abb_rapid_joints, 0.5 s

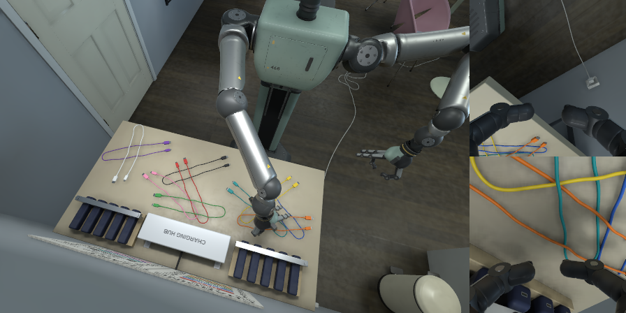R joints 89 -8 -120 43 -52 23 9, 667 78 54, 9 23 -97, -79 60 7, 23, tips 0 -21 129, 23 101 130, 0 19 131, -23 101 130. L joints 39 114 -61 127 -50 8 -19, 328 485 142, 20 -15 -97, 64 77 1, 25, tips 0 22 129, 23 -102 129, 0 -20 131, -23 -102 129. Torso joints 770. Base. Camera 858 -48 966, -46 -8 -89, -26 96 5
T_ROB_R: MoveAbsJ [88.6,-8.5,-120.4,42.9,-51.9,23.3,9.5], vmax, fine, tool0;
T_ROB_R: g_MoveTo 22.7;
T_ROB_R: Set_thumb [0.0,-21.2,129.2];
T_ROB_R: Set_index [23.0,101.2,130.5];
T_ROB_R: Set_middle [0.0,19.2,130.7];
T_ROB_R: Set_ring [-23.0,101.5,130.3];
T_ROB_L: MoveAbsJ [39.1,114.2,-60.7,127.1,-50.1,8.2,-19.2], vmax, fine, tool0;
T_ROB_L: g_MoveTo 24.9;
T_ROB_L: Set_thumb [0.0,22.2,129.2];
T_ROB_L: Set_index [23.0,-102.4,129.4];
T_ROB_L: Set_middle [0.0,-20.4,130.8];
T_ROB_L: Set_ring [-23.0,-102.4,129.4];
Set_torso [770.4];
Set_base [0.0,0.0,0.0];

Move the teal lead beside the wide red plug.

T_ROB_R: MoveAbsJ [85.7,-3.8,-119.4,45.3,-50.0,18.5,11.2], vmax, fine, tool0;
T_ROB_R: g_MoveTo 17.5;
T_ROB_R: Set_thumb [0.0,-18.9,128.8];
T_ROB_R: Set_index [23.0,103.2,129.0];
T_ROB_R: Set_middle [0.0,17.3,130.1];
T_ROB_R: Set_ring [-23.0,102.2,129.4];
T_ROB_L: g_MoveTo 24.3;
T_ROB_L: Set_thumb [0.0,22.0,129.1];
T_ROB_L: Set_index [23.0,-102.3,128.7];
T_ROB_L: Set_middle [0.0,-20.0,130.9];
T_ROB_L: Set_ring [-23.0,-102.3,128.7];
